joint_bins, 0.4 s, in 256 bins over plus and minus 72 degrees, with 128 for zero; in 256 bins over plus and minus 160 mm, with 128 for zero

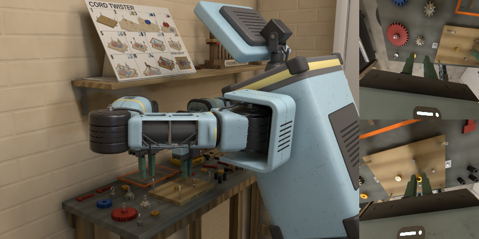R joints 109 10 -96 98 -95 84 -92, 426 22 58, 0 -1 -100, 0 -100 1, 14. L joints 117 54 -94 120 92 -88 59, 424 233 126, 0 0 -100, -13 -99 0, 25. Torso joints 437. Base. Camera -363 1039 540, 61 -76 -21, -78 -63 -1

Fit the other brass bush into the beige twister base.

127 128 127 127 127 127 128 1 128 128 128 128 128 128 128 58 128 128 128 128
